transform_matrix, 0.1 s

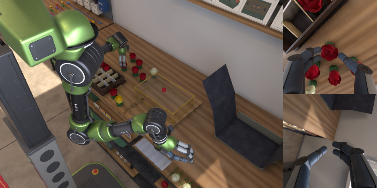R 280 -537 247, 42 -66 -62, 33 -52 79, 13, tips 0 -15 146, 12 14 146, -12 14 147. L 620 286 76, 0 0 -100, 72 69 0, 43, tips 0 30 145, 12 -30 147, -12 -30 146. Base. Camera -203 -835 1164, 46 53 -71, 74 -68 -3
right matrix: 0.843 0.332 0.423 0.280 0.538 -0.521 -0.663 -0.537 0.000 0.787 -0.617 0.247; gripper: 0.013; thumb: 0.000 -0.015 0.146; index: 0.012 0.014 0.146; middle: -0.012 0.014 0.147
left matrix: -0.694 0.720 -0.003 0.620 0.720 0.694 0.002 0.286 0.003 0.000 -1.000 0.076; gripper: 0.043; thumb: 0.000 0.030 0.145; index: 0.012 -0.030 0.147; middle: -0.012 -0.030 0.146
base: 0.000 0.000 0.000

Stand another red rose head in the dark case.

right matrix: 0.843 0.332 0.423 0.280 0.538 -0.521 -0.663 -0.537 0.000 0.786 -0.618 0.247; gripper: 0.012
left matrix: -0.694 0.720 0.000 0.621 0.720 0.694 0.002 0.286 0.002 0.001 -1.000 0.066; gripper: 0.035; thumb: 0.000 0.023 0.144; index: 0.012 -0.025 0.146; middle: -0.012 -0.025 0.145
